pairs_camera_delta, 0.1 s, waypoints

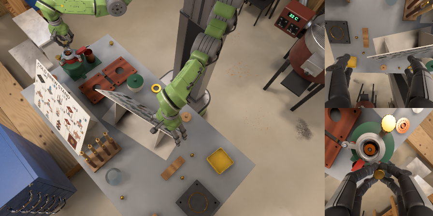R -524 -357 1270, -3 43 90, -100 -9 1, 1, tips 18 -8 146, 18 9 147, -18 9 147, -18 -10 147. L 23 80 931, -2 43 90, -70 -66 29, 126, tips 18 74 147, 18 -74 147, -18 -74 147, -18 74 147. Base. Camera 1188, 3 -43 -90

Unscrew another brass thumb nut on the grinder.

R: position x=+0 y=+0 z=+0 rotation rx=-0.1 ry=+2.8 rz=+5.9 grip=-1 thumb thumb_x=+0 thumb_y=+4 thumb_z=+0 index index_x=+0 index_y=-5 index_z=+0 middle middle_x=+0 middle_y=-5 middle_z=+0 ring ring_x=+0 ring_y=+5 ring_z=+0 | L: position x=+0 y=+0 z=+0 rotation rx=+0.0 ry=+0.0 rz=+0.0 | base forward=+0 left=+0 turn_left=+0.0
